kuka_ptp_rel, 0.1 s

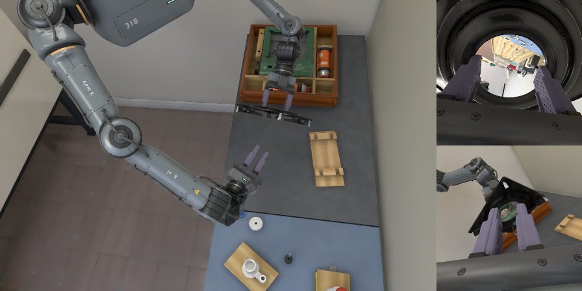R joints 58 9 -94 35 -47 79 -146, 477 45 391, -38 93 0, 86 35 -38, 22. L joints -30 28 10 108 -56 -3 28, 336 228 305, 49 -69 -54, 68 69 -26, 72. Torso joints 757. Base. Camera 850 -245 1262, -47 20 -86, 58 80 -13

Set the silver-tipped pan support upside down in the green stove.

R: PTP_REL {A1 0.00, A2 0.07, A3 0.09, A4 0.13, A5 -0.10, A6 -0.10, A7 -0.05}
L: PTP_REL {A1 -3.98, A2 -0.45, A3 1.89, A4 3.33, A5 2.19, A6 -5.89, A7 -0.18}
L: GRIP(94.0)
